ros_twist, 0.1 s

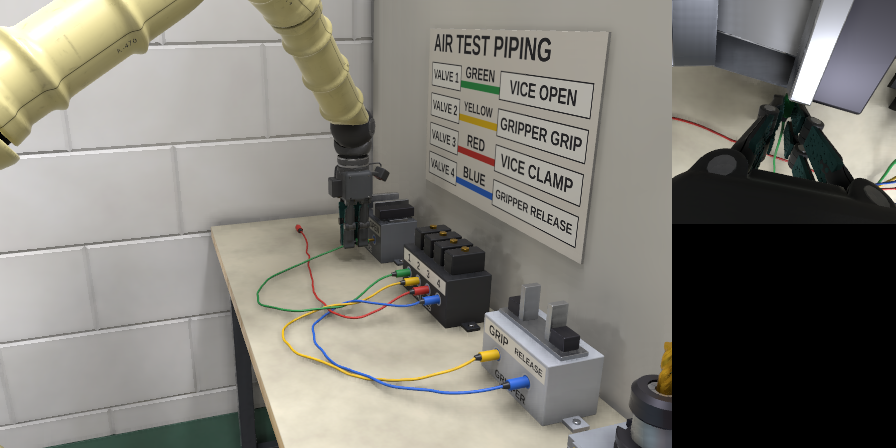R 850 -59 50, 0 0 -100, -36 -93 0, 12. Base. Camera 96 -991 479, 57 76 -32, 79 -61 -1

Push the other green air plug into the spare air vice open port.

twist: {linear: {x: 0.041, y: -0.017, z: 0.001}, angular: {x: 0.00, y: 0.00, z: 0.00}}
gripper: {position: 0.000}
cmd_vel: {linear: {x: 0.000, y: 0.000}, angular: {z: 0.00}}
